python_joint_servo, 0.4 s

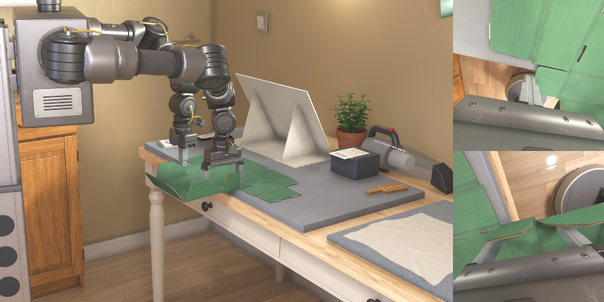R joints 85 -8 -124 66 -58 9 64, 530 -1 39, -1 -1 -100, -97 -26 1, 109. L joints 86 30 -124 102 -56 -10 -5, 470 249 34, 0 0 -100, 28 -96 0, 0. Torso joints 774. Base. Camera -53 -1805 733, 30 91 -29, 95 -31 1
right.servo_j([1.486, -0.145, -2.156, 1.160, -1.016, 0.150, 1.108])
right.gripper.move(0.109)
left.servo_j([1.509, 0.531, -2.157, 1.773, -0.973, -0.169, -0.084])
left.gripper.move(0.000)
torso.move(0.774)
base.move(0.000, 0.000, 0.000)

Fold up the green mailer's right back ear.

right.servo_j([1.463, -0.170, -2.177, 1.084, -1.021, 0.214, 1.065])
right.gripper.move(0.110)
left.servo_j([1.560, 0.522, -2.128, 1.809, -1.018, -0.133, -0.040])
